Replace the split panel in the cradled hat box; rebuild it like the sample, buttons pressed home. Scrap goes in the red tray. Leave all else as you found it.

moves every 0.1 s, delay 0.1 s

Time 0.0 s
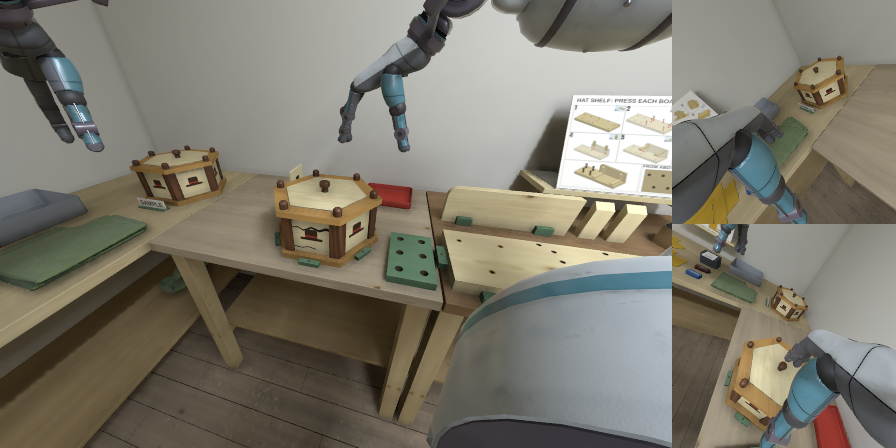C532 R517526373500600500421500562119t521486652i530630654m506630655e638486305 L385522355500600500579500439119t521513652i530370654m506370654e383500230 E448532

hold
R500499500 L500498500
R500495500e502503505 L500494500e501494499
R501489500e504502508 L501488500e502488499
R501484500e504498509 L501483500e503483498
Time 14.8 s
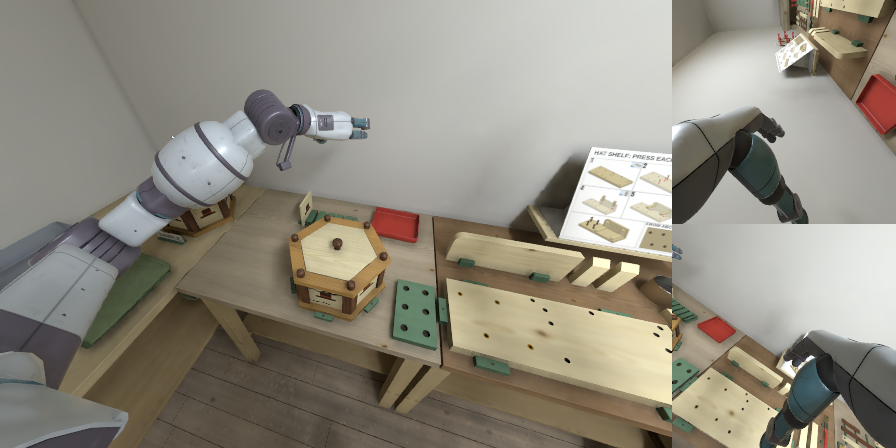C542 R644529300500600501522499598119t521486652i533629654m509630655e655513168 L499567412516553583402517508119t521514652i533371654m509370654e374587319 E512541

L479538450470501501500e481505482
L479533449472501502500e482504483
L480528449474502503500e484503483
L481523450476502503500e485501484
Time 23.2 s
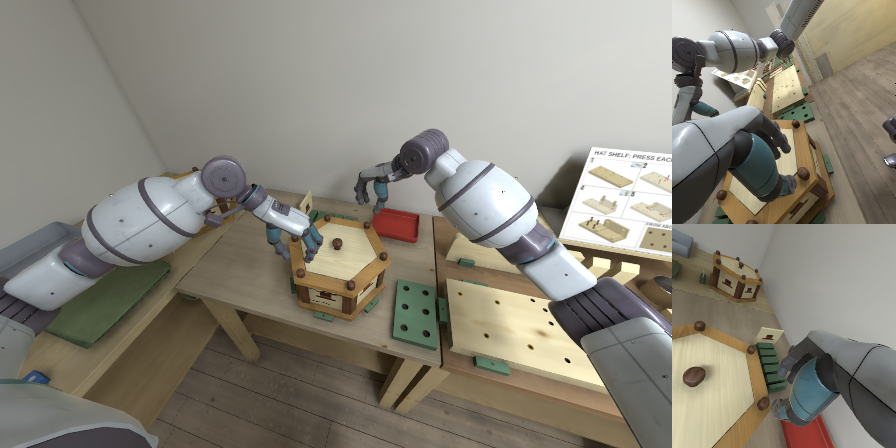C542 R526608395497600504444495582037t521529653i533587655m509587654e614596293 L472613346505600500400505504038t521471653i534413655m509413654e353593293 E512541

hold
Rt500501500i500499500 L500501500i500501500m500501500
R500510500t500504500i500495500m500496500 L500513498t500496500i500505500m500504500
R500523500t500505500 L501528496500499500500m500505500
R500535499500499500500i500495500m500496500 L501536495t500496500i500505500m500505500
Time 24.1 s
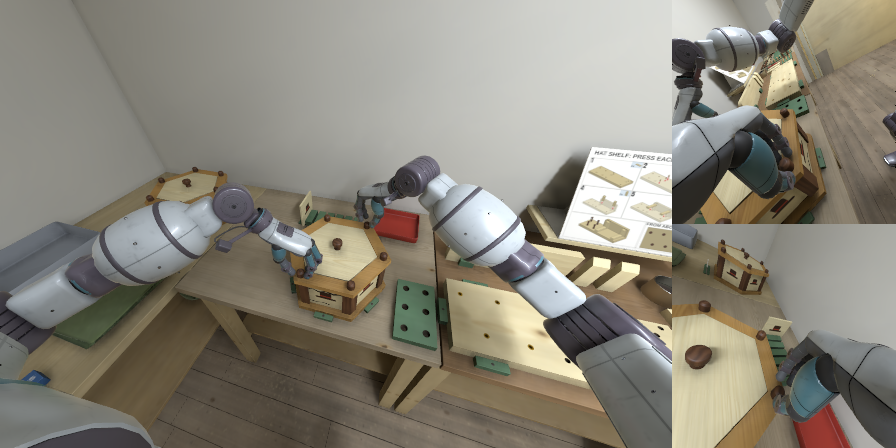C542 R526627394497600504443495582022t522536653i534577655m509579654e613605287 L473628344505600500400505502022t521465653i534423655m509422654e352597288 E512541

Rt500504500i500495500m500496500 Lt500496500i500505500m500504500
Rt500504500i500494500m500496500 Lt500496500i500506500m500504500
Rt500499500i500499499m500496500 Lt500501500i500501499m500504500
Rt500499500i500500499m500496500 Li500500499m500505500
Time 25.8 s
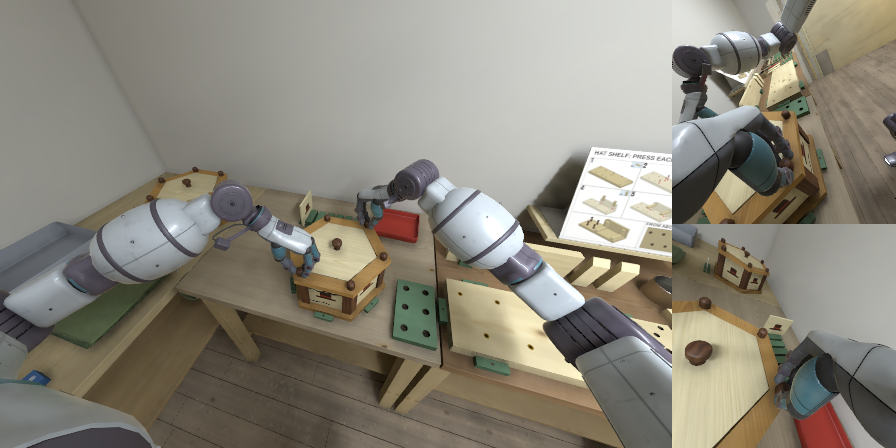C542 R526627394497600504443495582011t521541653i534571655m508573654e613604288 L473626344505600500400505502012t520460653i534427655m508428654e352597289 E512541

Rt503526491m500489495 Lm500507497
Rt502519494i498489496m500492496
hold
hold
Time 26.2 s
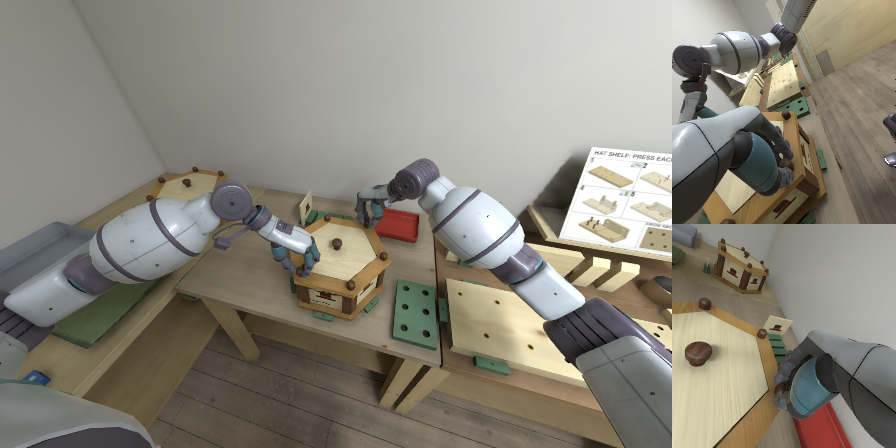C542 R526626394497600504443495582011t521541653i535571655m509573654e613604288 L473626344505600500400505502012t521460653i534427655m509428654e352597289 E512541

R500496501t502517495i497490497m499493497 L500494501t503484495i498511496m500505498
R499492499t502514496i497492498m500494498 L501490502t503487496i498510496m500504498
R491493492t501512497m500495498 L509492508t503489497i498509497m500503499
R483499483t501511497i498493497 L518498515t502490498
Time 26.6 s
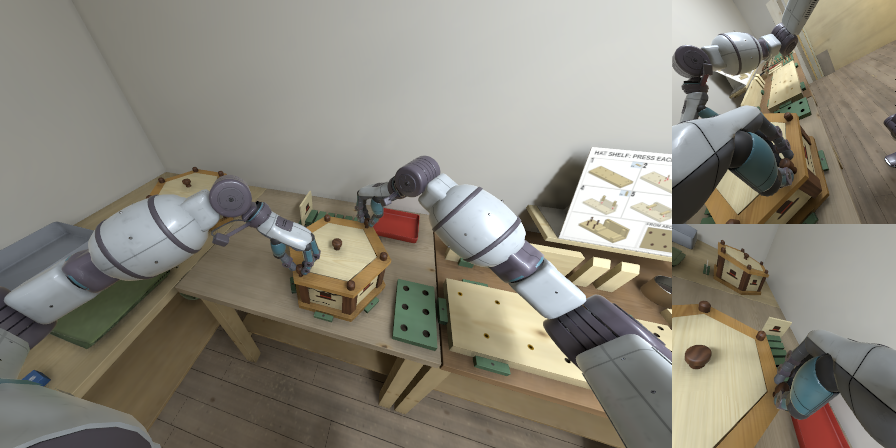C542 R525624393497600504443495582012t521540653i534572655m509573654e613604288 L474624345505600500400505502012t521460653i534427655m509428654e354597291 E512541

R476502477t501510497i498493497m500496498 L525501523t502491498i499508498m500502499
R474503476 L527503526t502491498
R481509482500499500500t501511497 L520509518t502492498i499507498m500501499
R490514491t501512497 L509514508t502491497m500502499
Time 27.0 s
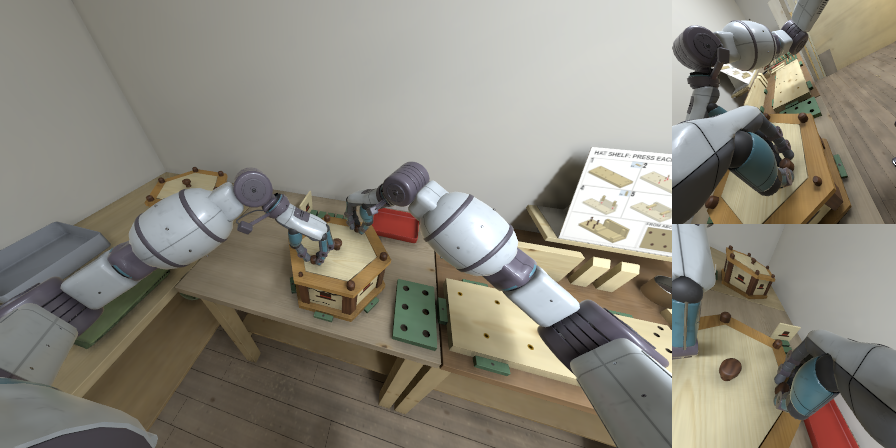C542 R515626384497600505443495582012t521540653i534572655m509573654e611608286 L484625354505600499400505502013t521461653i535428655m509428654e365603300 E512541

R497510497m500495498 L502510502t502490497i498508497
R499503499i499493498 Lt502493499i498507498m500501500
Rm500495498
hold
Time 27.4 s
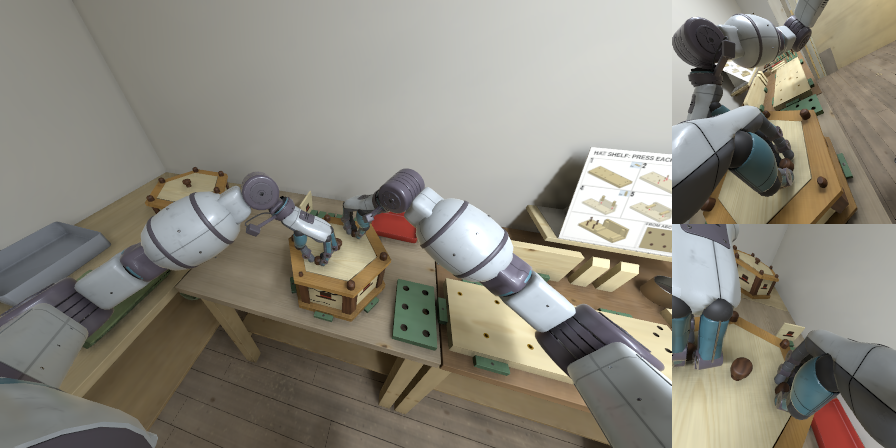C542 R514628384497600504442495581012t520540653i534572655m509574654e611609286 L485628355505600500400505502013t521461653i534428655m509428654e366605300 E512541

Rt502508498i499495498m500496498 Lt502494499i499505499
Rt501503499i499498499m500499499 Lt501498500i500502500m500501500
R500502500t500499500i500501500m499500500 L500500500t500500499i500499500m500499500
Rm500501500 Lt500501500
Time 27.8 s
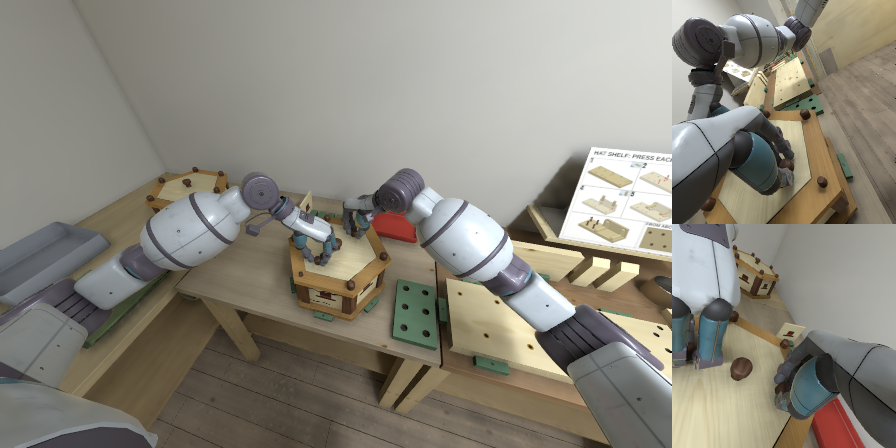C542 R514628384497600504442495581013t520540653i535573655m509575654e611609286 L485628355505600500400505502014t520462654i535427656m509427654e366604300 E512541

Rt500498500i500501500 L500499501m500498500
R501501500m501501500 Lt500501500i500499500
Rt501496501i499503500m500502500 Lt500503500i500497500m500496500
Rt501491501i500509500m500507500 Lt501507499i500491499m500493500
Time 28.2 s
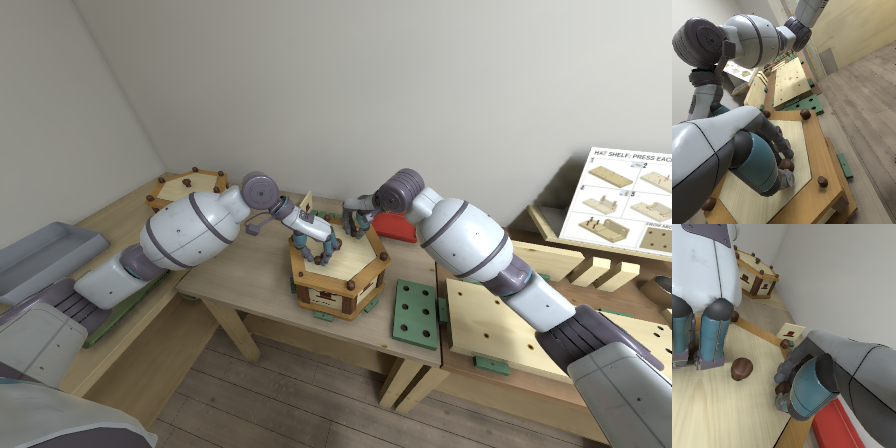C542 R514628383497600504442495581016t520539652i535575655m509577654e611609286 L485627355505600500400505502018t520464653i535425656m509425654e366604300 E512541

R501499501t502489501i500512499m500508500 L500498500t501506500i499491499m500492500
R501492501t502489501i499507500m500505500 L500491500t501503500
R502484499t502492500i499502500 L499483501500499500500t500499500i499498500
R508480492500495500500t501500500 L493481508500498500500
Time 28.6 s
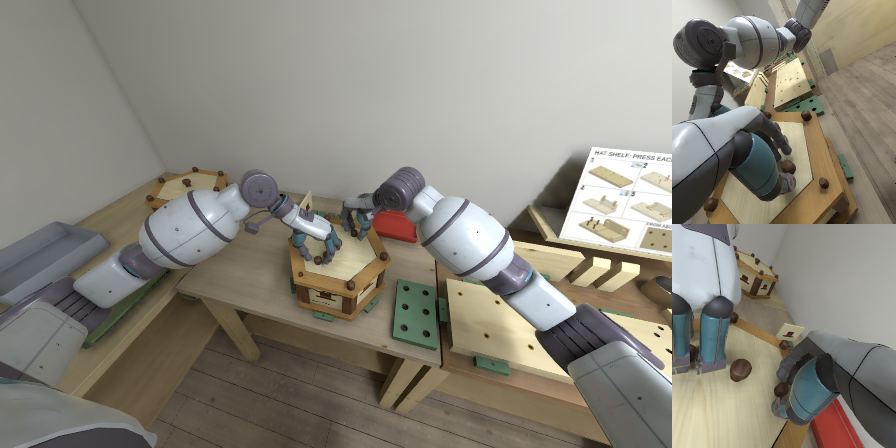C542 R515624383497600504442495581036t522528653i534584655m509584654e611607287 L484624355505600500400505502031t521469653i534416655m509417654e366603301 E512541

R516484482500488500500t500504500 L485485517500496500500t500499500
R528491469500479500500t499505500 L474491531500494500500
R536497459500473500500 L465496542500492500500
R538500458499473501500 L464500543500491500500
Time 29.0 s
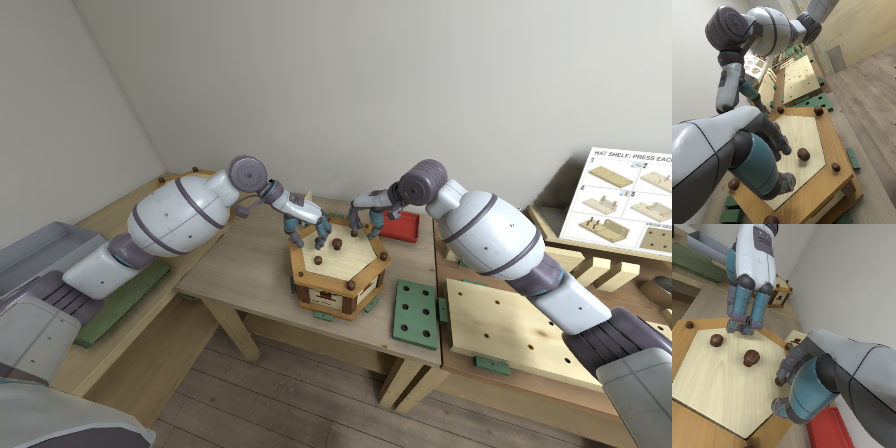C542 R525620371497600505423494563032t522532653i534584655m509584654e623603279 L474619367505600500400505494031t521468653i533417655m509417654e363599301 E512541

R532501463498476501500 L469501537500492500500
R522502475498483500500 L479503525500495500500
R512504486499490500500 L487505514501497501500
R504506494499495500500 L494506506
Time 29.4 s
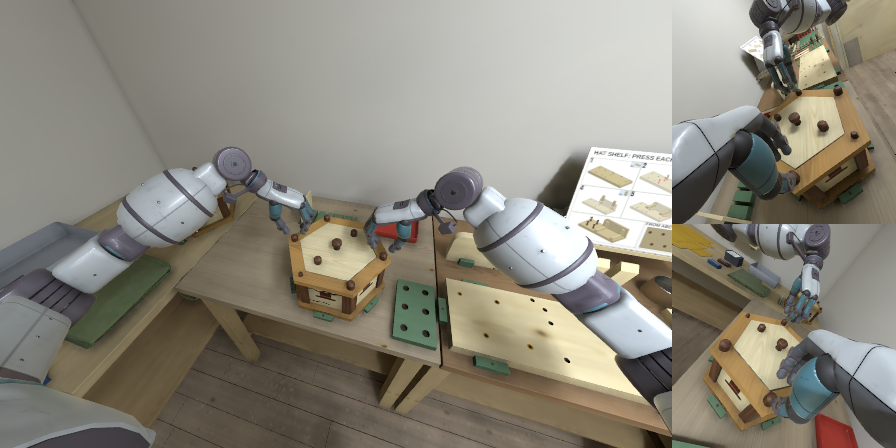C542 R534620360495600503409494541031t521532653i534584655m509584654e632602270 L465620379506600500401506485031t521468653i533417655m509417654e361597300 E512541

R502505498 L498504502
L501502500500500500500
hold
hold
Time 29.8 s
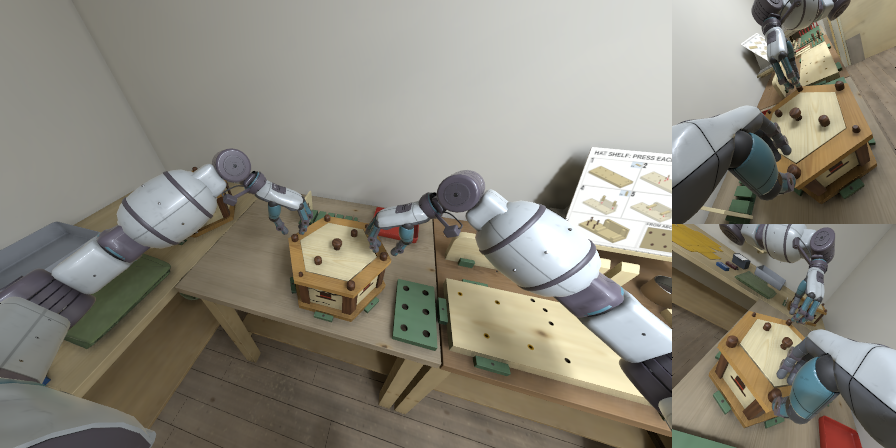C542 R535622359495600502408495540031t521532653i534584655m509584654e632602269 L464621379505600501401505485031t521468653i533417655m509417654e361598300 E512541

hold
R500508501t500502500i500498500m500498500 L500509500t500498500i500502500m500501500
R500515501t500505500i500494500m500495500 L500517499t500495500i500505500m500504500
R500518500 L500519499i500505500
R501514501t500504500i500494500m500495500 L500514500t500496500i500505500m500504500
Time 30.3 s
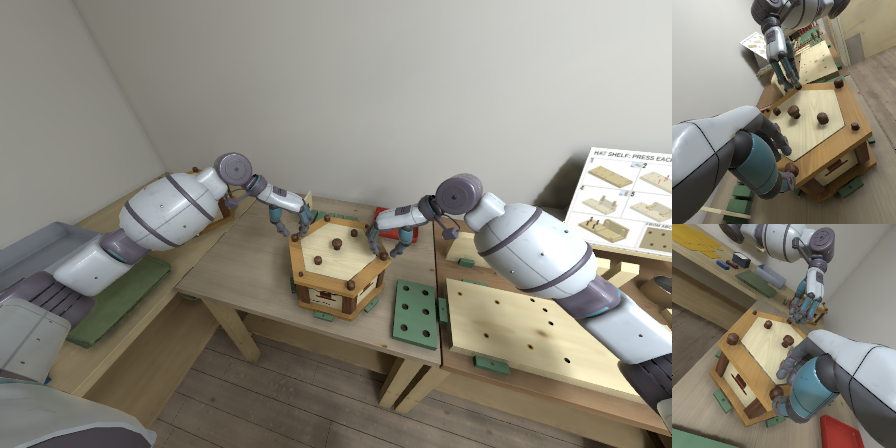C542 R535626359495600502408495540025t522535653i534580655m509581654e631604268 L464626379505600501401505485025t521465653i533420655m509419654e361599299 E512541

R501509500t500504500i500494500m500495500 L500509500t500496500i500505500m500505500
Rt500504500i500494500m500495500 Lt500501500i500505500
Rt500499500i500494500m500495500 Li500506500m500505500
Rt500499500i500499499m500495500 Li500507500m500505500
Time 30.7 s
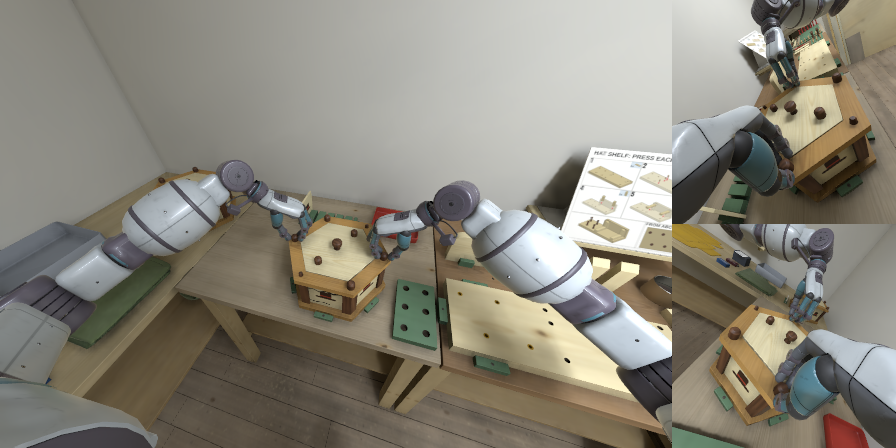C542 R535628360495600502409494540016t521538654i534575656m509575655e631605268 L464628379506600501401506485019t521464653i534425655m509425654e361600298 E512541

Rt501506499i499495498m500498499 Li500507499m500505500
Rt502517496i498491497m500494497 L499503500i500508499m501500500
Rt503527491i497485495m499490494 Lt501494499i499505498m500502499
Rt503529489i497484494m499489494 Lt502483496i498508497m500507497
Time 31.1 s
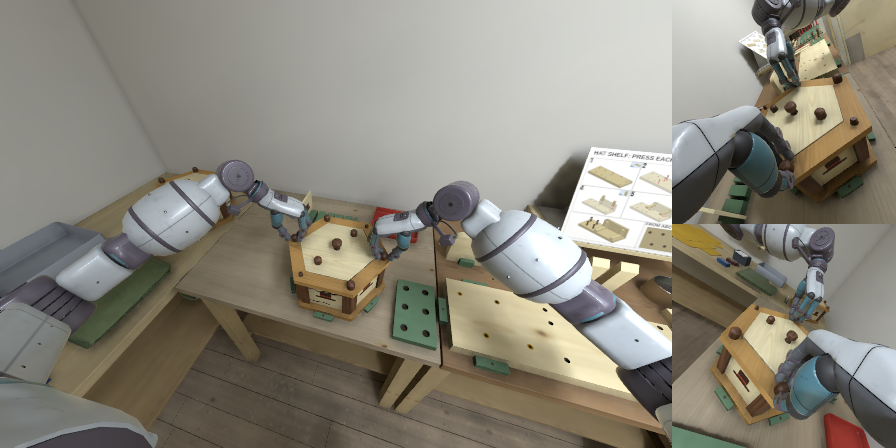C542 R535628360495600502408495540013t521540653i534573655m509573654e631605268 L465628379506600501401506485016t521465653i534430656m509427655e361600298 E512541

Ri497484494m499488494 Lt503473492i497512495m499512495
Rt503527490 Lt503471490i497515494m499513494
R499498501 L499500500i497516494m499514493
R499496501 L499498500
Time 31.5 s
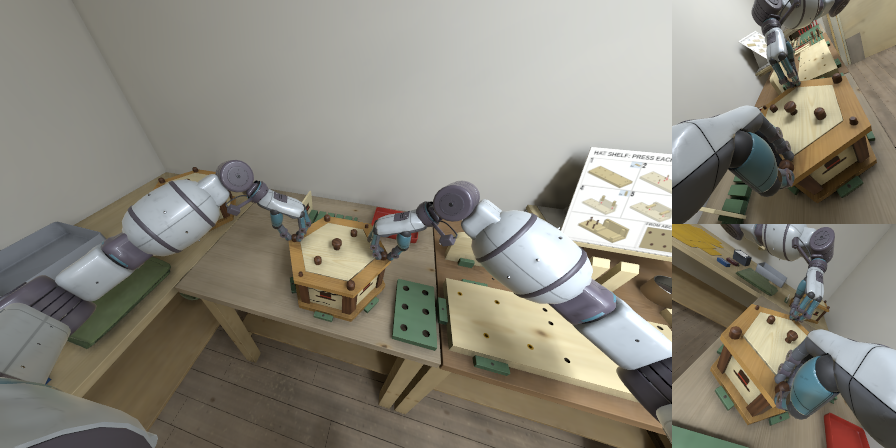C542 R535628359495600502408495540011t521541653i534573655m509572653e631605268 L464628379506600501401506485012t521461653i534430655m509428654e361600298 E512541

R500494501500500500500 L500495500
R500494500 L499494500
R500495500 L499494499
Lt503479493i496513495m498511495
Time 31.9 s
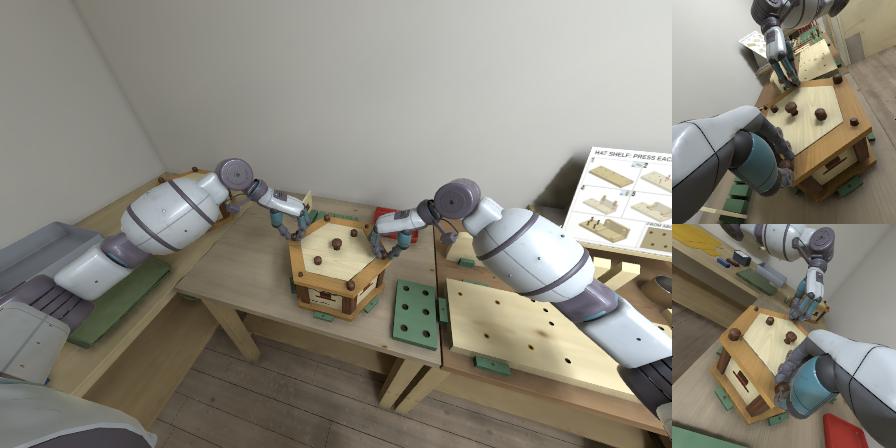C542 R535627359495600502408495540011t521541653i534573655m509572653e631604268 L464627379505600501401505485011t521461653i535430655m510429654e361599299 E512541

hold
Lt503477493i496514495m499512495
Lt503480494i497512496m500509496
hold
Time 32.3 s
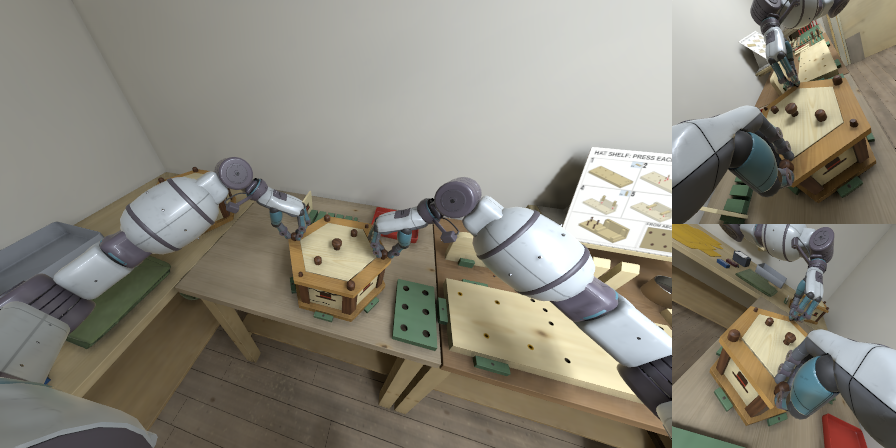C542 R535626359495600502408495540011t521541653i534573655m509572653e631604268 L464627379505600501401505485012t521461653i534430655m509429654e361599299 E512541

R499500500t504525491i497486495m500490496 L500499501
R499496500t503521493i498488496m500492497 L500495500t502483495i498511496m499508497
R498492501t503518495i498489497m500493498 L501490499t502487497i498509497m499506498
R489493503t502516496i498490497m499494498 L511492497t502489497
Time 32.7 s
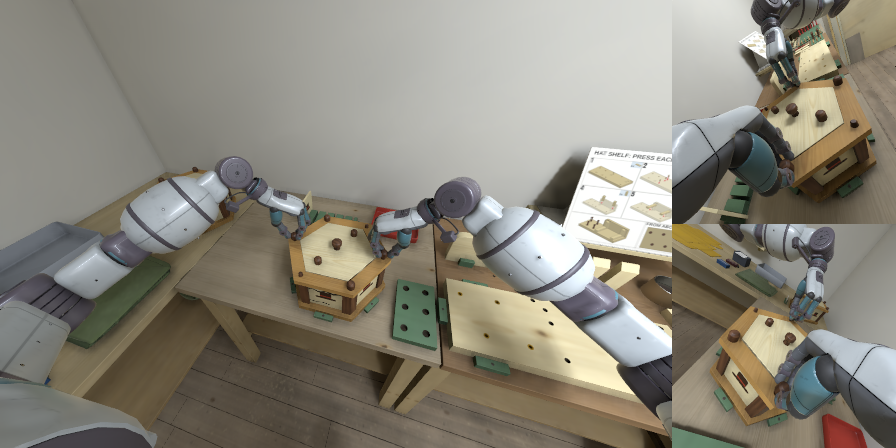C542 R535625359495600502408495540011t521541653i534573655m509573654e631603269 L464625379505600501401505485012t521462653i534430656m509429654e361599299 E512541

R477498506t502514496i498491497 L523498494t502489497i498508497m500505497
R467502509e481502522 L533503491t502490497i499507497m500504498
R465503511t503513496i498492497m500495498 L535504491i499507498
R475508507 L525508494
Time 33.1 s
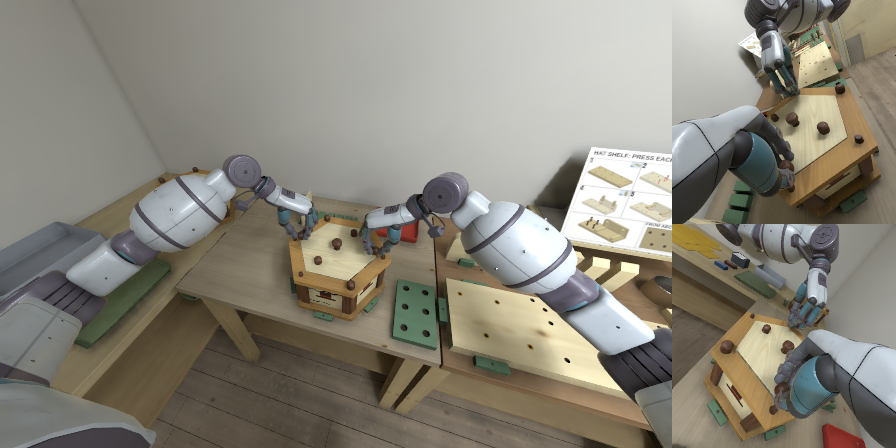C542 R524624362495600502408495540012t520540653i534572655m508573654e624604277 L475624376505600501401505485013t521463653i534430655m508430654e367602303 E512541

R488513503t503512497 L512514496i498506498
R497510500t502512497m500496498 L504510498
Ri499492498
hold
